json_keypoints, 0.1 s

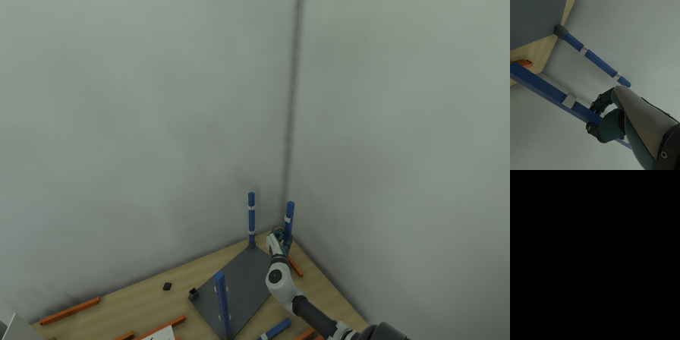R 418 -567 234, 10 -99 -3, 99 10 0, 15, tips 15 31 124, 24 60 125, 7 61 125, -10 41 58, -21 38 54. Base. Head -42 28. Camera 58 -67 852, 65 -59 -47, -67 -74 0
{"arm": {"points": [406.3, -447.5, 237.9, 401.2, -568.6, 234.1, 435.6, -565.1, 234.3], "thumb": [15.2, 31.0, 123.9], "index": [23.6, 60.5, 125.2], "middle": [6.7, 60.9, 124.6], "ring": [-9.8, 40.9, 57.9], "little": [-20.6, 37.8, 54.0]}, "base": [0.0, 0.0, 0.000], "head": [-0.740, 0.486]}

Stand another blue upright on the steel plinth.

{"arm": {"points": [406.2, -447.9, 232.6, 408.1, -568.3, 230.1, 428.5, -566.2, 230.4], "thumb": [17.0, 51.1, 117.1], "index": [21.8, 49.7, 121.2], "middle": [5.5, 52.5, 121.1], "ring": [-10.0, 41.1, 57.3], "little": [-20.3, 37.7, 54.6]}, "base": [-0.1, 0.1, 0.000]}
